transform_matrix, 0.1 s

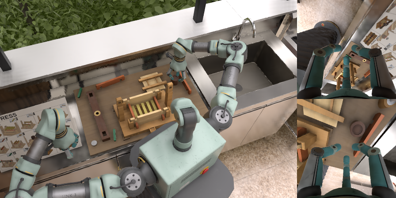R 469 -381 129, -2 3 -100, -41 -91 -2, 33, tips 0 -24 146, 21 12 147, -22 13 147. L 330 337 307, -1 0 -100, 71 71 0, 31, tips 0 24 147, 20 -12 147, -20 -12 147. Base. Camera -245 350 1352, 46 -34 -82, -59 -81 0
right matrix: 0.911 -0.412 -0.023 0.469 -0.411 -0.911 0.032 -0.381 -0.034 -0.020 -0.999 0.129; gripper: 0.033; thumb: 0.000 -0.024 0.146; index: 0.021 0.012 0.147; middle: -0.022 0.013 0.147
left matrix: -0.708 0.706 -0.006 0.330 0.706 0.708 0.003 0.337 0.007 -0.002 -1.000 0.307; gripper: 0.031; thumb: 0.000 0.024 0.147; index: 0.020 -0.012 0.147; middle: -0.020 -0.012 0.147
base: 0.000 0.000 0.000

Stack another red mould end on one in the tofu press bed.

right matrix: 0.957 -0.290 -0.005 0.463 -0.290 -0.957 0.002 -0.445 -0.005 -0.001 -1.000 0.097; index: 0.021 0.013 0.147
left matrix: -0.708 0.706 -0.006 0.330 0.706 0.708 0.004 0.337 0.007 -0.001 -1.000 0.307; index: 0.020 -0.011 0.146
